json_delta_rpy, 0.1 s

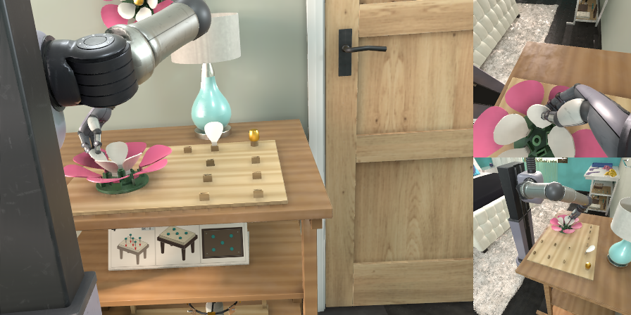R 403 -44 890, -70 -26 -66, 22 81 -55, 0, tips 13 34 105, 18 46 105, 3 45 105, -10 42 102. Base. Camera -649 -340 1237, 94 -3 -35, -6 -100 -7

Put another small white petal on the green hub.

{"arm": {"grip": 0.01, "thumb": {"thumb_x": 0.1, "thumb_y": -2.4, "thumb_z": 0.6}, "index": {"index_x": 0.1, "index_y": 2.5, "index_z": 0.4}, "middle": {"middle_x": 0.0, "middle_y": 1.6, "middle_z": 0.5}, "ring": {"ring_x": -0.1, "ring_y": 2.3, "ring_z": 0.1}}}
